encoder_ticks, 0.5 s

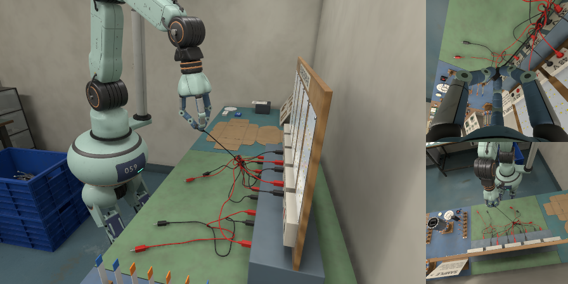R joints 3 6 107 2 54 -26, 444 -13 317, 11 2 -99, 92 37 11, 10, tips 0 -11 145, 11 7 147, -11 8 145. Torso joints 283. Base. Camera 860 -543 556, -52 75 -40, 82 57 -1
2078,2111,3264,2071,2661,1755,10,0,-11,145,11,7,147,-11,8,145,283,0,0,2048

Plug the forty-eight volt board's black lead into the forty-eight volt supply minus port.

2095,2098,3260,2076,2678,1737,22,1,9,133,-26,-12,110,16,-13,123,283,0,0,2048
